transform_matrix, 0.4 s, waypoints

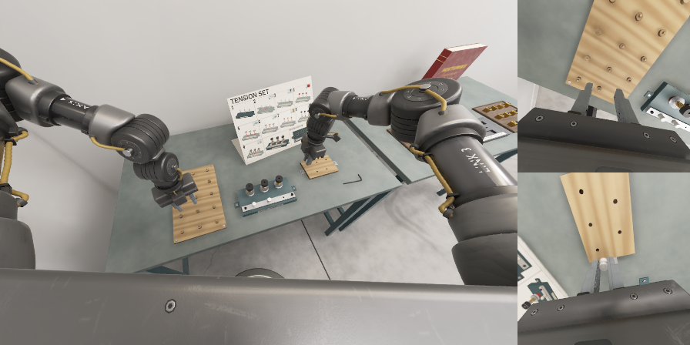R 626 -201 58, 1 -1 -100, -94 -34 0, 15. L 372 254 118, 0 0 -100, 56 -83 0, 40. Base. Camera 124 2 653, 59 2 -81, 3 -100 0
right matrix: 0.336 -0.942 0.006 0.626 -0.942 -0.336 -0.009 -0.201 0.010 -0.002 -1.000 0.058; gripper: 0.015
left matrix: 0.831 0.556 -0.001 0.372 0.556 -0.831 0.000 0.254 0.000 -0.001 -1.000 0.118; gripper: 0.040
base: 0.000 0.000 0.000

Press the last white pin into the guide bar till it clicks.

right matrix: 0.337 -0.941 0.003 0.490 -0.941 -0.337 -0.008 -0.110 0.008 0.000 -1.000 0.076; gripper: 0.000
left matrix: 0.831 0.556 0.000 0.371 0.556 -0.831 0.000 0.253 0.000 0.000 -1.000 0.118
